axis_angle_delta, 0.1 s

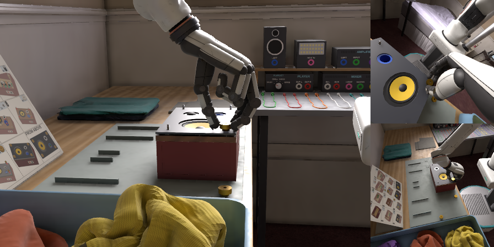R 452 96 137, 0 1 -100, -96 -28 -1, 21, tips 22 46 176, 35 89 178, 8 88 178, -15 61 79, -31 60 72. Base. Camera 258 999 347, 29 -93 -23, -96 -29 -2

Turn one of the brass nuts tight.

position: -0.1 -0.1 0.0; rotation: -0.02 -0.01 1.00 29.4; gripper: 2.3; thumb: 0.0 -0.1 0.0; index: 0.0 0.0 0.0; middle: 0.0 0.1 0.0; ring: 0.1 0.0 0.0; little: -0.1 0.0 0.0
base: 0.0 0.0 0.0
